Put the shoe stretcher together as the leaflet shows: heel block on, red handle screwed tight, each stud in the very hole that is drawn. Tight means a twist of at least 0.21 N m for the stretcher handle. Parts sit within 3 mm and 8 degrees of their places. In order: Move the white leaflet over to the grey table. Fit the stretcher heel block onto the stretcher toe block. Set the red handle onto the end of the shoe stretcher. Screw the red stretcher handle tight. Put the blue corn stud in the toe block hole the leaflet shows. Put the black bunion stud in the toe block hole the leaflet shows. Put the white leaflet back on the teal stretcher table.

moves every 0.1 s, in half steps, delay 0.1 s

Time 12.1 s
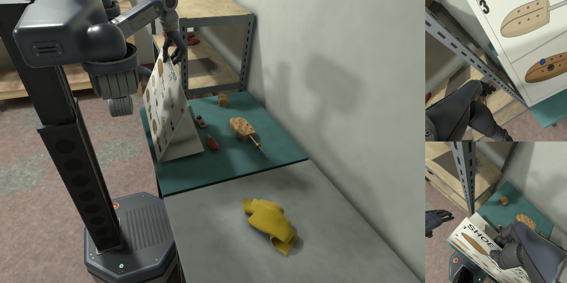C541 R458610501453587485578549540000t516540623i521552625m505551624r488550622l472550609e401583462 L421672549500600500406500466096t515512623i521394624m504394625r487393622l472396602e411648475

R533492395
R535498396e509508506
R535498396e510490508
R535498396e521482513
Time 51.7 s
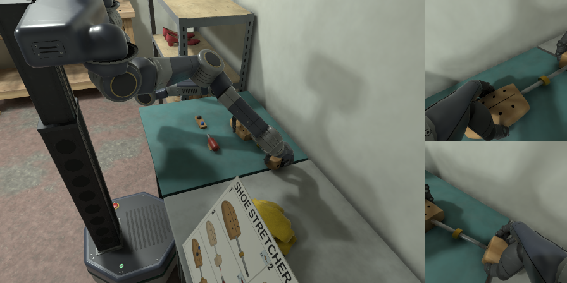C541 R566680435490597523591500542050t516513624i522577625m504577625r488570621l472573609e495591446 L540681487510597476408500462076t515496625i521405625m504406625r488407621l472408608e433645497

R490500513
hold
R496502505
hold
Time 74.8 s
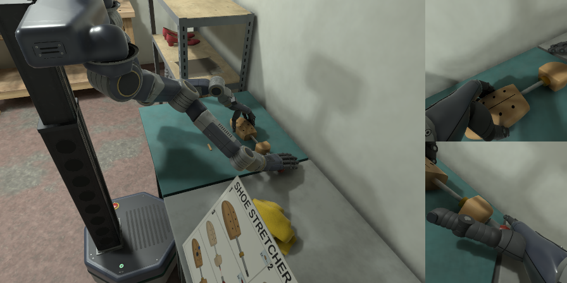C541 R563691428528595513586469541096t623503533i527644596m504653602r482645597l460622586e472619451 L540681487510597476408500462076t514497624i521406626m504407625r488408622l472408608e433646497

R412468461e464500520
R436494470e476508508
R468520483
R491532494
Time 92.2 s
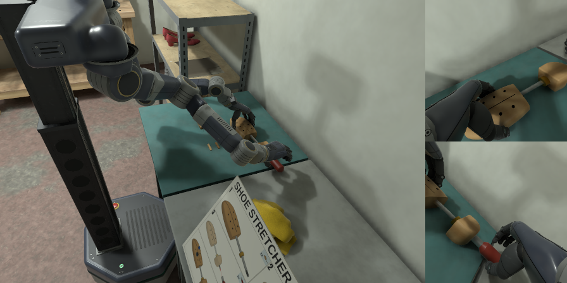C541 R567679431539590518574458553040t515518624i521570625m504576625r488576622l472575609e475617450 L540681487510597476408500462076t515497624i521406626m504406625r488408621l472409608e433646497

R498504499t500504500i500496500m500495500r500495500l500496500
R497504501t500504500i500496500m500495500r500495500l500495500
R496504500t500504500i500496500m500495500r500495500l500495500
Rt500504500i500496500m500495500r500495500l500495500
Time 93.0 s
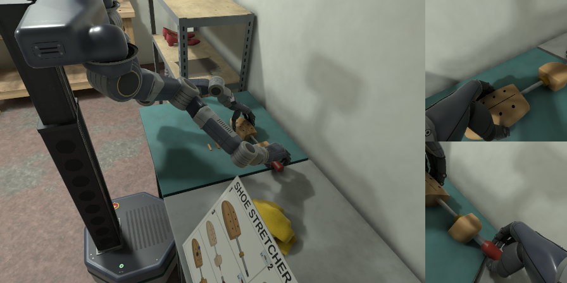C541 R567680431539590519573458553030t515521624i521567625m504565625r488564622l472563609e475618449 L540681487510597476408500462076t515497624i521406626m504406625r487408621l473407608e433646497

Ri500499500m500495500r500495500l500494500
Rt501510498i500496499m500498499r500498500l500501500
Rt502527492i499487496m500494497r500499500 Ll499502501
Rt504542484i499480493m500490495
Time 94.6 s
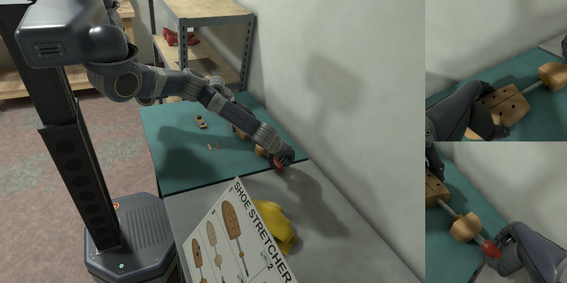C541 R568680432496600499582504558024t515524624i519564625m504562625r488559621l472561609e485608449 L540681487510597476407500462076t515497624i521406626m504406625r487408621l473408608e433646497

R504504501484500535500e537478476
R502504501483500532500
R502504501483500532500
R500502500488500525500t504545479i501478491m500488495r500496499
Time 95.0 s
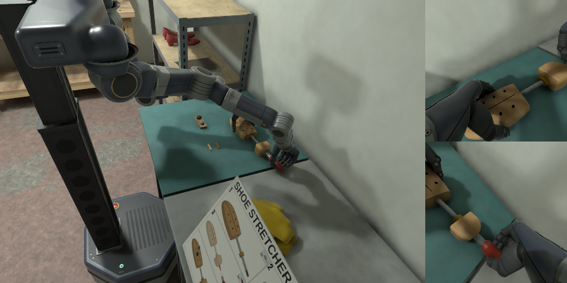C541 R569681432472595487577530556024t516523625i519563625m504561625r488559621l472561609e492604443 L540681487509597476407500462076t515497624i521406626m504406625r487408621l473408608e433646497

hold
R494500498499502504500 Lt502453491m501512499l501501500
hold
hold
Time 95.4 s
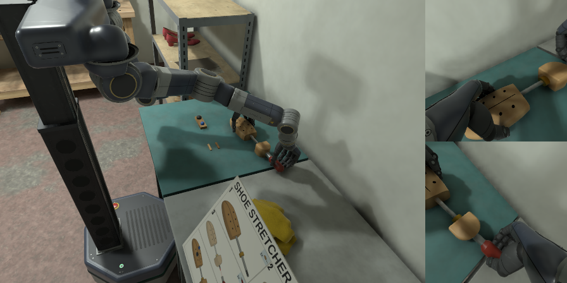C541 R568681431470594487577532555024t516523625i521563625m504561625r488559621l472561609e494604442 L540681487509597476407500462076t515497624i521406626m504407625r487408621l473408608e433646497

Rt501539485i499483494m501491497r500496499 Lt501459494i499525500m501510500l500502501
Rt500515496i500493498m500496499r500499500 Lt500484500i499509501m500504500r500502500l500501500
Rt500499500i500501500m500501500r500501500l500501500 Lt500501500i500499500m500499500r500499500l500499500
Rt500498500i500502500m500502500r500502500l500502500 Lt500502500i500498500m500498500r500498500l500498499
Rt500498500i500503500m500503500r500503500l500504500 Lt500502500i500496500m500496500r500496500l500496498
Rt500497499i500504500m500504500r500504500l500505500 Lt500502500i500495500m500495500r500495500l500495498
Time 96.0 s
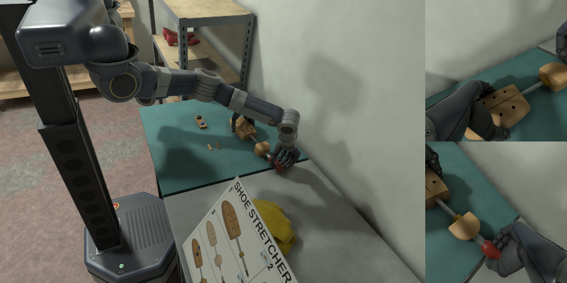C541 R568681431469594486577533555029t516520625i521566625m504564625r487561621l472563609e494604442 L540681487510597476408500462082t515501624i521404626m504405625r487406621l474408608e433646497

Rt500493499i500511500m500511500r500511500l500514500 Lt501510499i500491499m500489500r500489500l499489495
Rt499496499i500509500r500511500l500513500 Lt500511499m500492500r500492500l499491496
Rt499499500i500505500r500510500 Lt500507500i500497500m500497500l499493496
Rt499503500 Lt500501500i500501500l499498499
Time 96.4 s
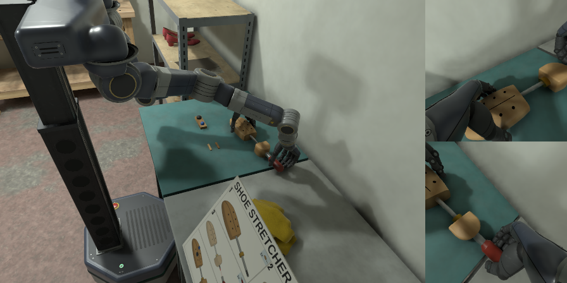C541 R568681431469594486577533555044t516516624i521575625m504574625r487572621l472576610e494604442 L540681487510597476408500462096t515512623i521395624m504395626r487396622l473399604e433646497

Rr500503500 Lt500498501
hold
hold
hold
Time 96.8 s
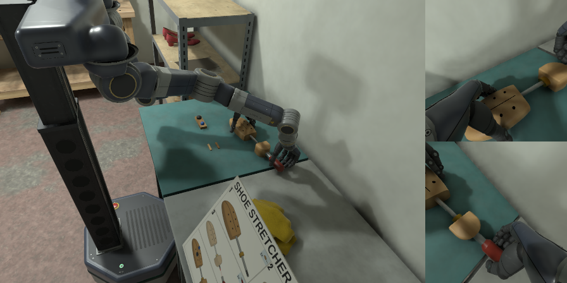C541 R568681431469594486577533555041t515518624i521575625m504575625r487575621l472577610e494604442 L540681487510597476408500462096t515510624i521400626m504397626r487396622l472398604e433646497

R498494499 L498496499i500496499
R497470501503502499500 L496474499502500501500i500495498
R495446502508506501500 L494448500504500501500
R491446505517512500500 L487444501513498505500i500498499
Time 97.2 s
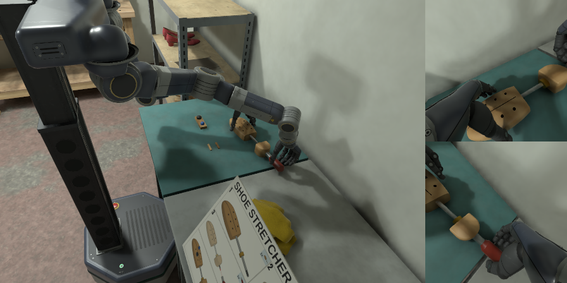C541 R568675432469594490578532554041t515518624i521574625m504575625r487575621l472577610e494602443 L540676487510597478408500462096t515510624i521398625m504397626r487396622l472398604e434645497

R488462508525516501500e506470507 L480456501524494510500i500498500
R488474508529518503500 L480468501530494512500
R487480506531520504500 L480476501527494513500
R486480507532520502500 L487486499516496508500
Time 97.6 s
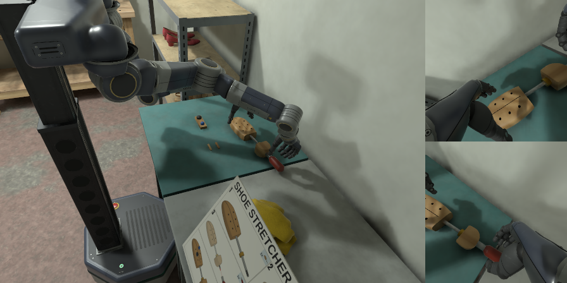C541 R565668435468593518586520547041t515518624i521574625m504575625r487575621l472577610e495596445 L535668488501600499410501457096t515510624i521397625m504397626r487396622l472398604e437643495

R486480509530520501500 L494494500507498503500
R491488507517512500500
R495496502506504500500
hold
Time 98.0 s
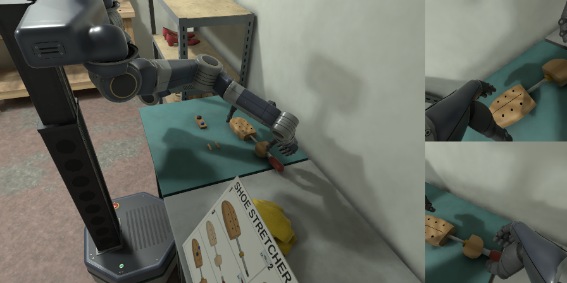C541 R564666437470590531589515543041t515518624i521574625m504575625r487575621l472577610e495595445 L535668488501600501410501457096t515510624i521397625m504397626r487396621l472398604e438643495

hold
R498498499
hold
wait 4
Li499500500m500511500r500506501l500501500
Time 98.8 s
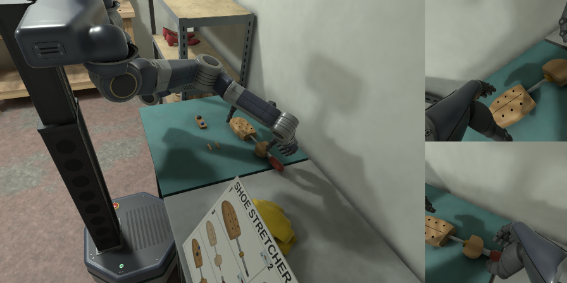C541 R564666436470590531589516543041t515518624i521574625m504575625r487575621l472577610e495595445 L535668488501600501410501457096t515510624i521397625m504397626r487396622l472398604e438643495

Lt500501500i497499500m500540488r500531497l501517506
Lt500502499i495498499m502555464r502559472l505548499
Li495498499m502544455r503555452l507560472
Lm502521465r503531450l505544451
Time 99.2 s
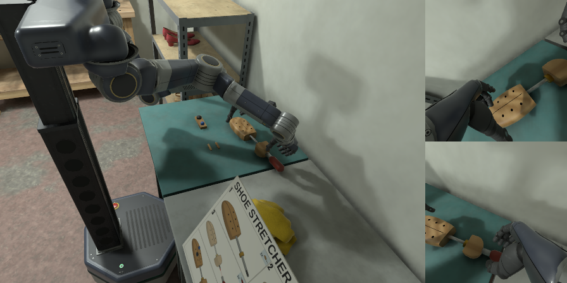C541 R564666436470590531589516543041t515518624i521574625m504575625r487575621l472577610e495595445 L535668488501600501410501457073t515512623i516396624m505451594r489453597l477446604e438643495

Lr501507469l502515457
Lm500502493r500500488l500500481
Lm500501495l500498495
Ll500499497
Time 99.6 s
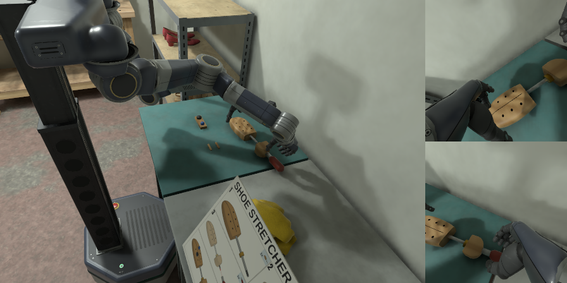C541 R564666436470590531589516543041t515518624i521574625m504575625r487575621l472577610e495595445 L535668488501600501410501457072t515512623i515394624m506456576r490460567l478461562e438643495

L496500500t500488502i500505502
L487500501t500484501i500512502
L477500504t500483497
L465504508t500488491i500512498
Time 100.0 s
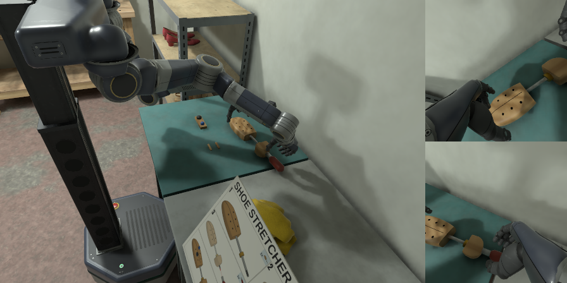C541 R564666436470590531589516543041t515518624i521574625m504575625r487575621l472577610e495595445 L532668488501600501410501457051t515497624i515405626m506457575r490460566l478461560e436644495

L458504509t501488483i500510491
L451506509t501491486i500512486
L449506510t500493491i501511484
L449506510497502501500t500496497i501509490
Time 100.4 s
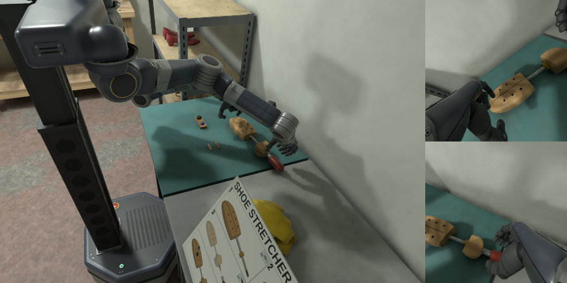C541 R564666436470590531589516543041t515518624i521574625m504575625r487575621l472577610e495595445 L522669490501600501410501457031t516484608i515420612m506457575r490460566l478461560e427648496

L449506510t500496499i501503495
L447506509t500498499i500499500
L447506509t500494499i500503499m500500498r500500498l501500499
L449506510t500499500i500501500m500500499r500500499l501500500
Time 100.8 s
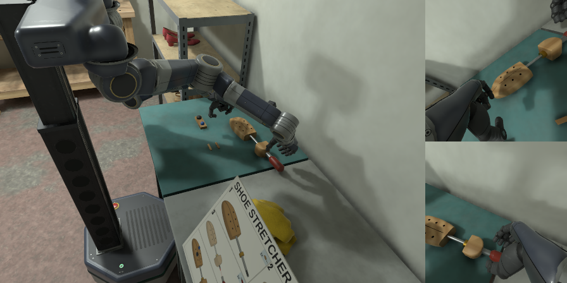C541 R564666436470590531589516543041t515518624i521574625m504575625r487575621l472577610e495595445 L511671492501600499410500457026t516480606i516423608m506457574r490460566l478461559e416651497

L451508509t500497499i501506498m500500498r500500499l501500499
L451514509t500502500i500500501m500500501r500500501l500500501
L453518509i500500501
L457520506i500498501
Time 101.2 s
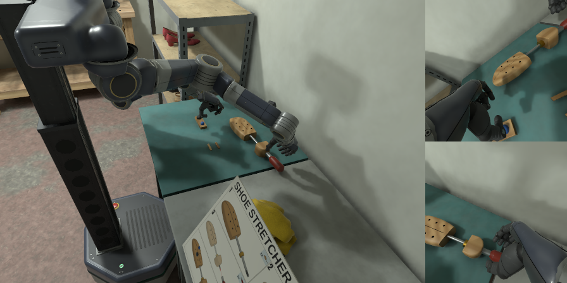C541 R564666436470590531589516543041t515518624i521574625m504575625r487575621l472577610e495595445 L500674494500600499410500457023t516480606i516426608m506457574r490460566l479461560e404652497

L462520504
L471516503
R498498499 L481510503
L490504503
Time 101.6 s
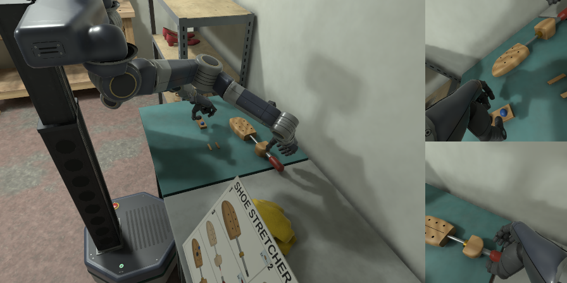C541 R564666436470590531589516543041t515518624i521574625m504575625r487575621l472577610e495595445 L494677495500600499410500457024t516480606i517425608m506457574r490460566l479461560e396651497

hold
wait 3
L498500499
L498502499
hold
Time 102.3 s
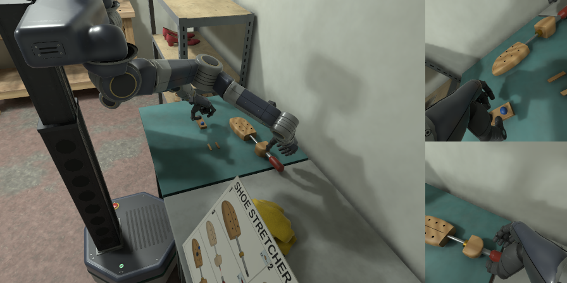C541 R564665436470590531589516543041t515518624i521574625m504575625r487575621l472577610e495595445 L494678496500600499410500457024t516480606i517425608m506457574r490460566l479461560e396651497

hold
L496514499t500499500i500502500
L494528498502498501500i500503499
L496530499t501492498i501509497m500500498r500500498l500500498
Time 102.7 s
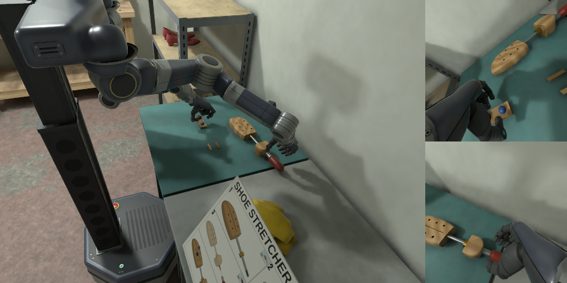C541 R564666436470590531589516543041t515518624i521574625m504575625r487575621l472577610e495595445 L493681495500600500410500457023t516480606i517427608m506457574r490460566l479461560e395651497

L498524499t500499500i500502499m501500500r500500499l500500499
L497512501t501493498i501507498m500500498r500500498l500500498
Lt500501501i499497502m500500501r500500501l501500501
Lt500501501
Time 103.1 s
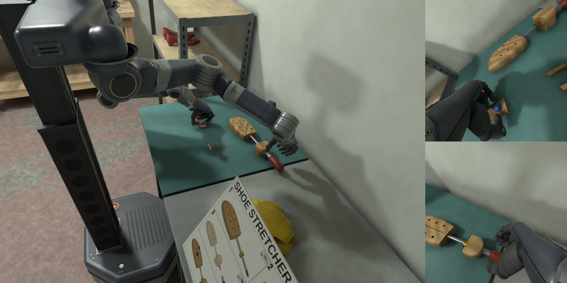C541 R564666436470590531589516543041t515518624i521574625m504575625r487575621l472577610e495595445 L493684495500600500410500456015t517474605i517433606m506457573r490460565l478461558e394651497

hold
Lt500498500i500504500
Lt501496500
Lt501495500i501505500
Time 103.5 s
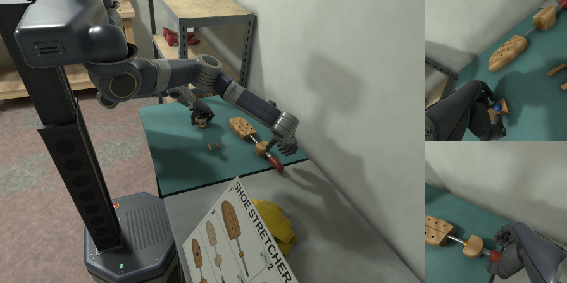C541 R564666436470590531589516543041t515518624i521574625m504575625r487575621l472577610e495595445 L493684495500600500410500456015t517475606i517433608m506457574r490460566l479461560e394651497

L498500499i501505500
Li500505500
Lt500499500i500505500
Lt500498500i500505500
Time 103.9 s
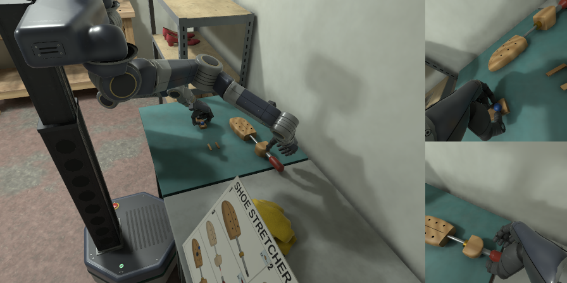C541 R564666436470590531589516543041t515518624i521574625m504575625r487575621l472577610e495595445 L493684495500600500410500457009t518471606i518438608m506457574r490460566l479461560e394651497

Lt500497500i501505500
Lt500496500i501505500
Lt500499500i500501500
Lt500499499i500503498m500500499r500500499l500500499
